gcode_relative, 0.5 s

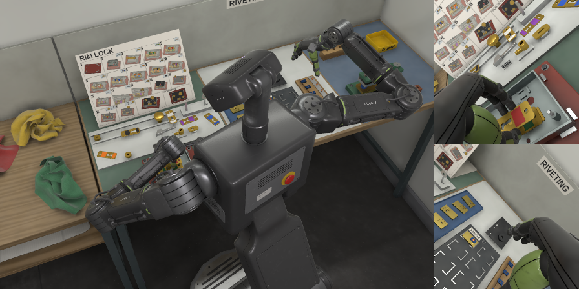R 300 -490 1101, 1 0 -100, 100 -1 1, 96, tips 15 -12 123, 21 106 124, 4 106 125, -13 107 122, -28 104 102. L 397 58 874, 3 5 -100, -96 29 -2, 25, tips 15 -23 125, 24 -63 125, 7 -62 125, -10 -43 56, -22 -42 50. Base. Camera -542 517 2169, 53 -38 -76, -60 -80 -2

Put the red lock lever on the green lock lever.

T2 G91 G1 X-0.4 Y2.1 Z-8.3 A-1.0 B0.0 C0.8 S9.8
